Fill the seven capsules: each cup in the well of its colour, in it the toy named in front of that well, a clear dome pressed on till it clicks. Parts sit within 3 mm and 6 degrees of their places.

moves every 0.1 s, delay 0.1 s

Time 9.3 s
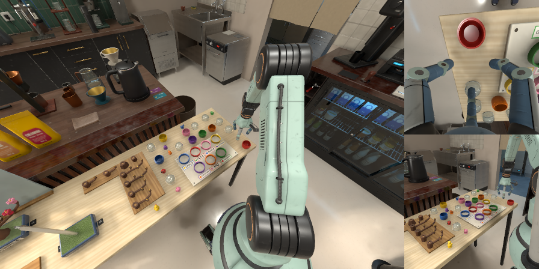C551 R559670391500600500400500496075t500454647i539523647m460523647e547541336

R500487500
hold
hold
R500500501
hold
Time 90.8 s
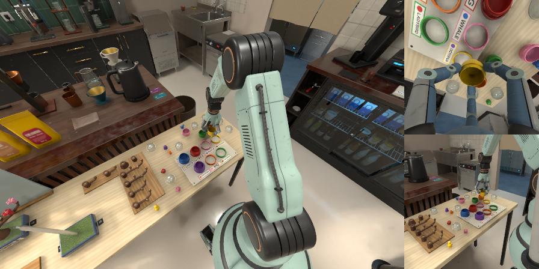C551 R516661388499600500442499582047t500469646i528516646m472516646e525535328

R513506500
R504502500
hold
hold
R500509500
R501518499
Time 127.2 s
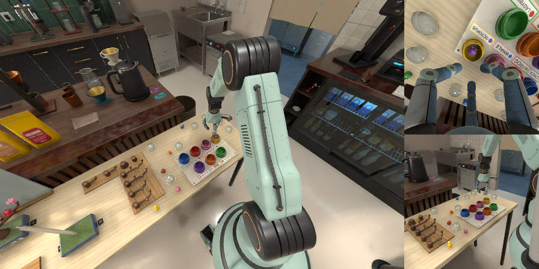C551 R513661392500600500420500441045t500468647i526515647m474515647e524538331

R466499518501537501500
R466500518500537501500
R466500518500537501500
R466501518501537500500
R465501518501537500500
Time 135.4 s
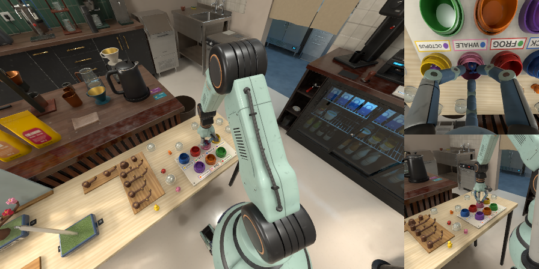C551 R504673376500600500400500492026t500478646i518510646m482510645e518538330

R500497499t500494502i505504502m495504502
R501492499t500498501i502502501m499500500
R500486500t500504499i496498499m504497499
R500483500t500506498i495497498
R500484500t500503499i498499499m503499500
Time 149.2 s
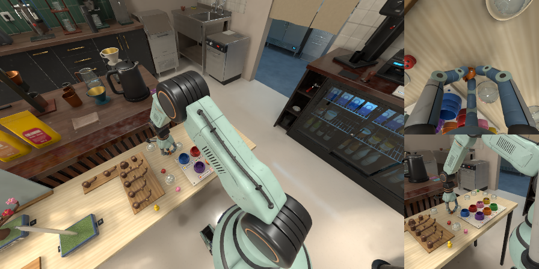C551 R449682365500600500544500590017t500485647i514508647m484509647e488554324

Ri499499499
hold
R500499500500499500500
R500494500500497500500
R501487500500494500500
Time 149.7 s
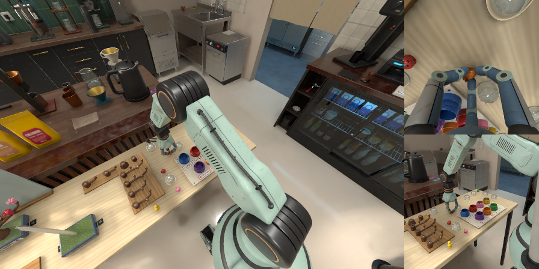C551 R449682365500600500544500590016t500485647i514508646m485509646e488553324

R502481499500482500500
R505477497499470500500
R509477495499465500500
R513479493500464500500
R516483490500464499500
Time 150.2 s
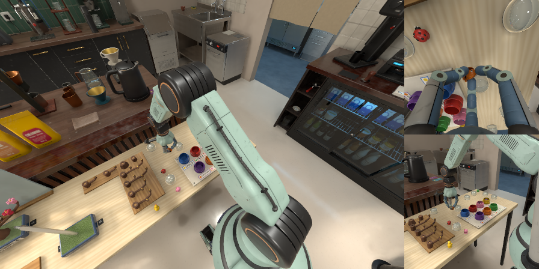C551 R451672364500600500506500600016t500485647i514508646m485509646e492546321

R518486489500464499500
R520489488500464500500
R521492488499464500500
R522494488499464499500m501497499
R522496487500464499500
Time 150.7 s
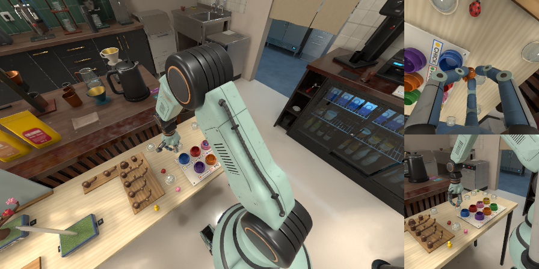C551 R461665358499600500442499581016t500485647i514508646m485509646e498536316

R522497486500463499500
R523498487500463499500
R523500487499464500500
R522500487499464500500
R522500487500464499500
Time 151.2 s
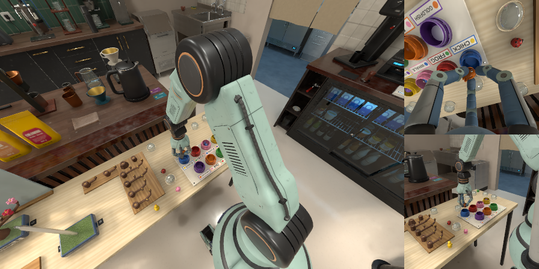C551 R474664351500600500404500527016t500485647i514508646m485508646e504529313

R523500487500464499500
R523501487500464499500
R522501487500464500500
R522501487499464500500
R522501487500464499500
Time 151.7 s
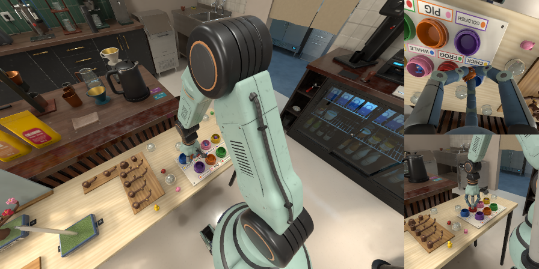C551 R486664343500600500408500460016t500485647i514508646m485508646e510525310

R521504488500464499500m502499499
R519505489500467499500
R511504494500481500500
R503501498500494500500
hold
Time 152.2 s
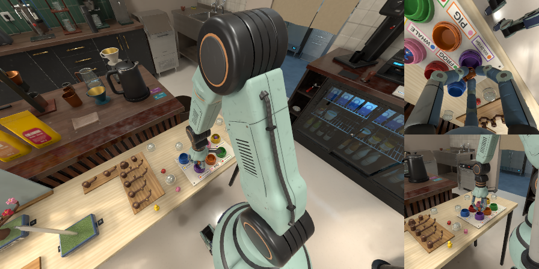C551 R496666338500600500444500417016t500485647i514508646m485509646e513523309

R500500500
R500502500500499500500
R500510502500496500500
R500517503500493500500
R500516503500494500500
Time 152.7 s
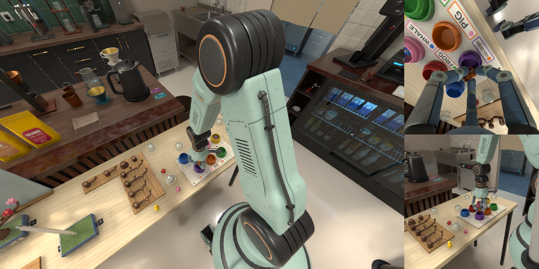C551 R496669338500600500448500414016t500485647i514508646m485509646e511526312

R500511501
R500508500
R500506500
R500504500
hold
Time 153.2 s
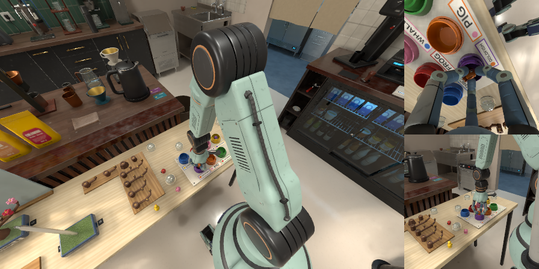C551 R496674339500600500452500412016t500485647i514508646m485508646e510528315

hold
Ri500499500m501499500
Rt500501500m500499500
Rt500499500i501501500m499501500
Rt500497500i503502500m497502500
Rt500494500i505503500m495503500
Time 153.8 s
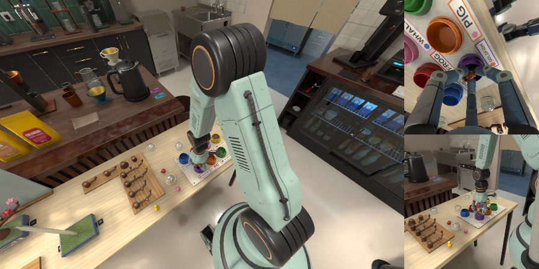C551 R496674339500600500452500412016t500485647i514508645m485508646e510529315

Rt500491500i507504501m493504501
Rt500491501i508505502m492504502
Rt500491501i509505503m492505502
Rt500492502i509505503m492505503
Rt500492502i509506503m492505503
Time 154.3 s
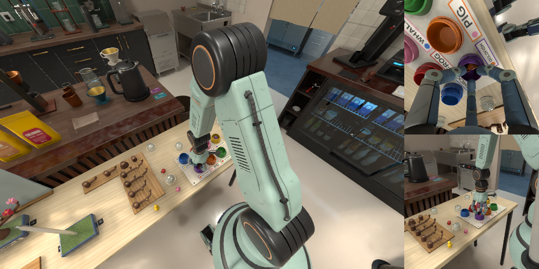C551 R496674339500600500452500412024t500480645i517510645m482510645e510528315

Rt500497501i503502501m498502501
R500502500t500498501i501501501m499501501
R500501500t500499501m500501501
R500499500i500500501
R501497500
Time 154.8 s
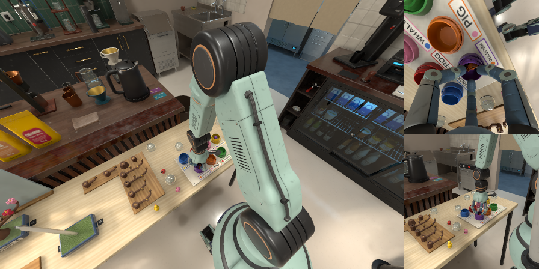C551 R496673339500600500452500412025t500480645i518510645m482510645e510528315

R501491500
R500486500t500499501i502501501m499500501
R500483500t500499501
R500482500
R500489500
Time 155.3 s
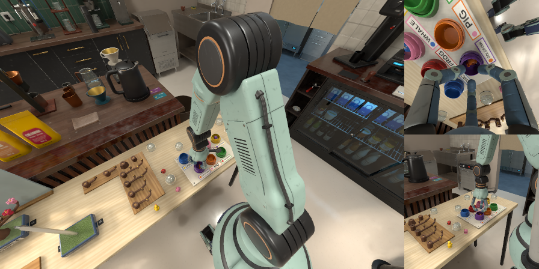C551 R496667339500600500452500412028t500478646i519511646m481511647e513524311

hold
R500500500
hold
R501500500
R509503499
R517506498
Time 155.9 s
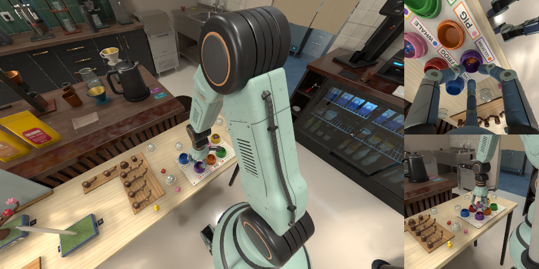C551 R496665339500600500452500412029t500478647i520511646m481511647e514522309

R517508498
R514509498
R509510498
R505510500
R503511500
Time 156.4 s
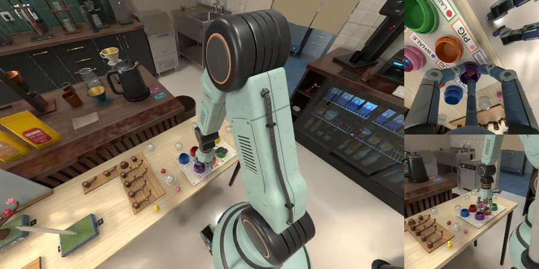C551 R503669338500600500452500412029t500478647i520511646m481511647e516524312

R501511500
R500509500
R500506500
hold
hold
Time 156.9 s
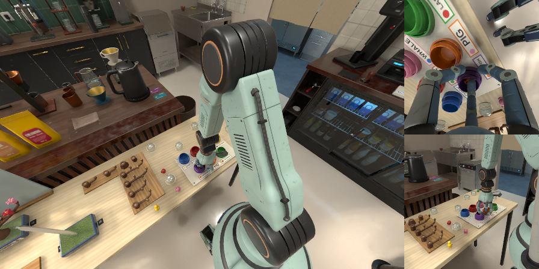C551 R504674338500600500452500412029t500478647i520511646m481511647e514528316

R499500500
R497500501
R497500501
R497500500
hold
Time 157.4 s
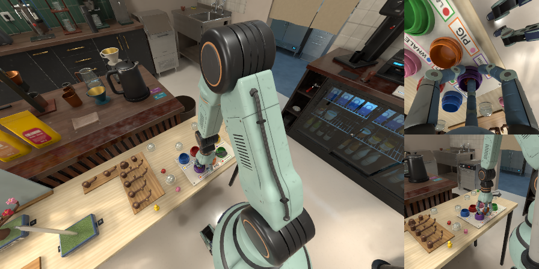C551 R503674338500600500452500412028t500478647i520511646m481511647e513528316

R500499500
R501496500
R501492500
R501486500
R500481500
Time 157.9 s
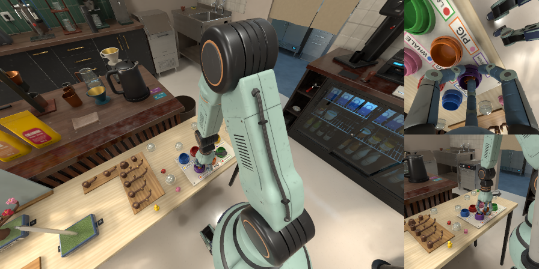C551 R503673338500600500452500412028t500478647i520511646m481511647e514527315

R491484501
R481491502
R481495503
R486495502
R493496501
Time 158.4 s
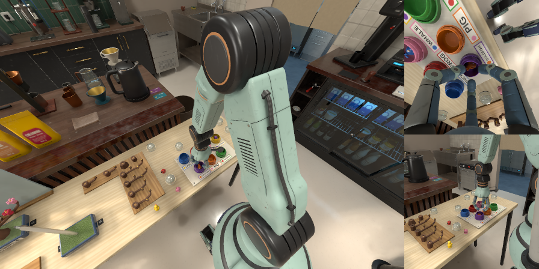C551 R498666338500600500452500412028t500478647i520511646m481511647e514523309

R498499500
hold
hold
R497496498500504500500t500494500i505503500m495503500
R493492494500510500500t500487500i511506500m489507500
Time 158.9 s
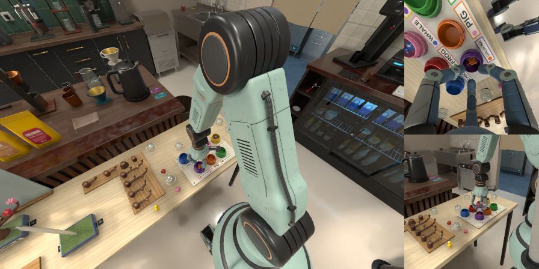C551 R495665339500600500451500413029t500478647i520511646m481511647e514523309

R486492488500519500500m490506500
R479495482500528500500
R475498478500532501500
R475500476500534501500
R476500476499534501500
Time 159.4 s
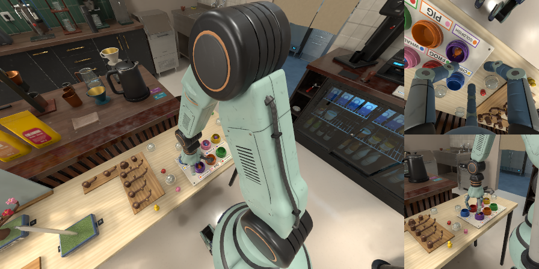C551 R486662330500600501418500443053t500465647i530517646m470517647e511520303

R477500476499534500500
R477502474500535500500
R478504474500534501500
R479507474499534501500
R482511475499534501500
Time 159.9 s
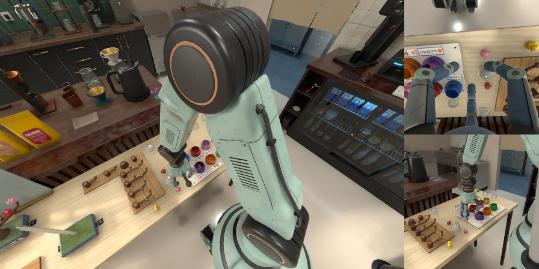C551 R473663317500600501400500503054t500465647i530517646m470517647e504521297

R486516481500531501500
R492518488500525500500
R496512495499515500500
R499504498
hold
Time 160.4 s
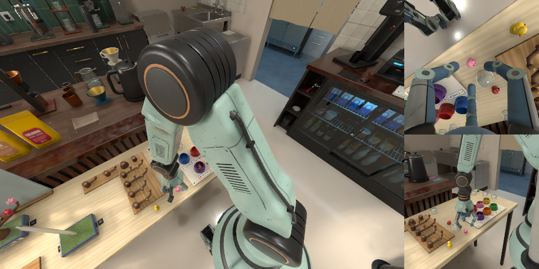C551 R468670309500600500411500545054t500465647i530517646m470517647e495526297

hold
R500508501t500505500i496498500m505497500
R500516501500499500500
R500521501t500505500i496498500
R500522500500499500500t500505500i496498500m505497500
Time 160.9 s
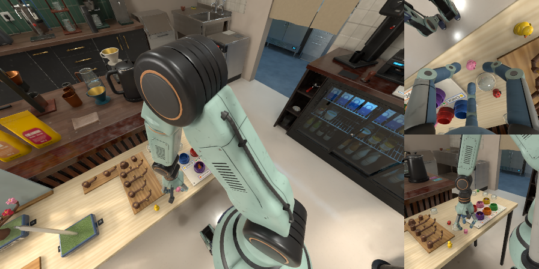C551 R468674309501600500410501544046t500469647i528516646m474515647e493528299

R500519499t500505500i496498500m505497500
R500513500t500505500i496498500m505497500
R500508500t500505500i496498500m505497500
R500505500t500505500i496498500m505497500
Rt500505500i496498500m505497500
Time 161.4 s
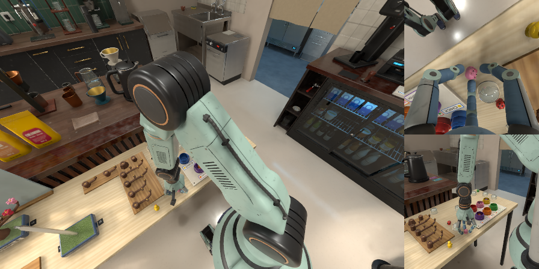C551 R468682309501600500410501544031t500477647i522513646m480511647e487535302

Rt500505500i496498500m505497500
Rt500505500i496498500m505497500
Rt500503500i496498500m501499499
Rt500499500i496498500
R500501500t500503499i498499499m505497498
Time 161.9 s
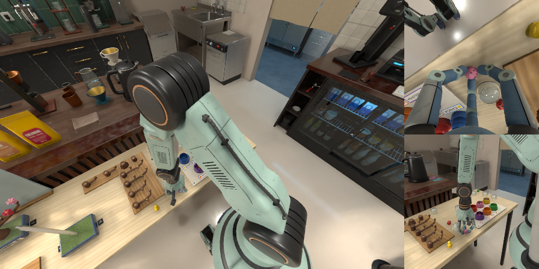C551 R468682309500600500410500544022t500481647i518510647m484509647e486535303

Rt500504498
Ri499499499
hold
Rt500503499i498498499
hold
hold
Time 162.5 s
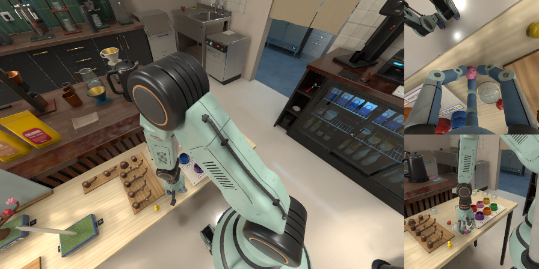C551 R468683309500600500410500544021t500482647i518510646m485509647e486535303

R500494500500499500500
R501486501500497500500
R502478504500490501500
R506472508500483500500i497499499m503496498
R514470517500477500500
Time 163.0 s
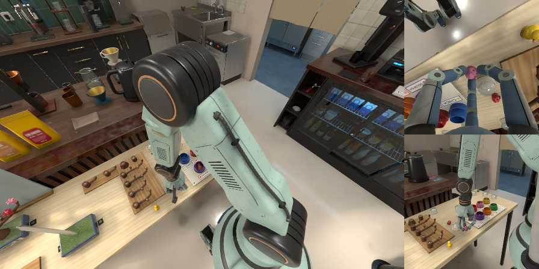C551 R469675310500600500406500534021t500481647i518510646m486509647e490531301

R521472527500472500500
R528479534500469499500
R533487538501468499500
R535494539501467499500
R537498538500467499500
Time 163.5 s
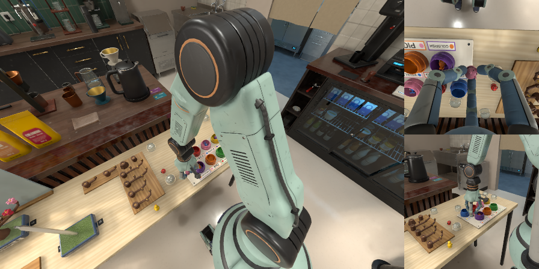C551 R483664327499600500402499481021t500481647i517510646m485509647e506522302

R539500536500468499500
R540501534501468499500
R539502531501470499500
R537503528501472499500
R530505522500477499500
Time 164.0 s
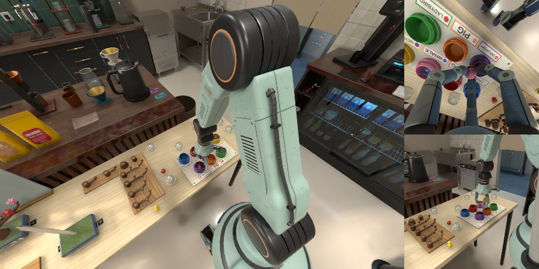C551 R505664346499600500432500426021t500481647i517510646m485509647e519523312

R522507515500482499500
R512505508501490500500
hold
R501500500
R500500500500500499500
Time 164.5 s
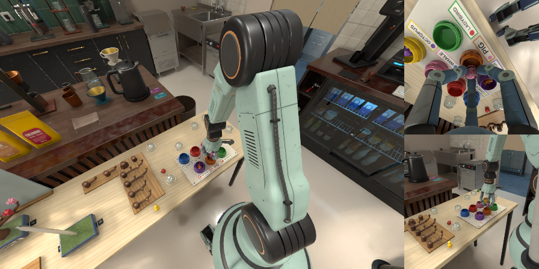C551 R512666350499600500445500416021t500481647i517510646m485509647e522524315

hold
hold
R499509500500499500500
R498516500
R498515500
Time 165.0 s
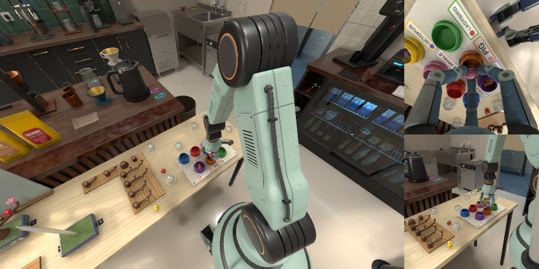C551 R511670350500600500446500416021t500481647i517510646m485509647e520527318

R499510500
R500508500
R500506500
R500503500
R500502500
